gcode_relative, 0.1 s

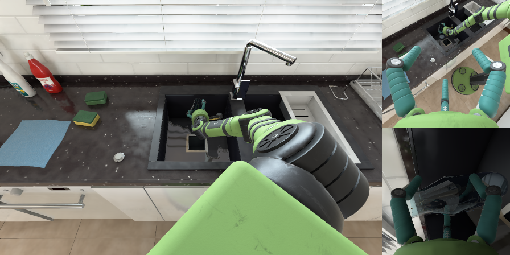R 532 -546 856, 65 -65 -40, -67 -23 -71, 96. L 397 86 1384, 10 -84 -54, -85 -35 40, 102. Camera 99 -51 1548, 43 -43 -79, -71 -71 0

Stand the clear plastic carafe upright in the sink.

T1 G91 G1 X0.0 Y0.0 Z0.0 A0.0 B0.0 C0.0 S66.0
